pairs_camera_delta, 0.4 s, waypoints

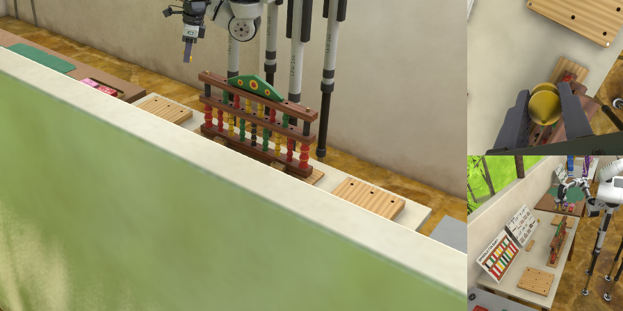R -154 -329 1899, -18 81 55, 0 -56 83, 28. Base. Camera 1139, 0 -82 -57

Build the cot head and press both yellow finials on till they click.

position x=+38 y=-9 z=+12 rotation rx=+0.2 ry=+3.4 rz=+1.7 grip=-28 | base forward=+0 left=+0 turn_left=+0.0
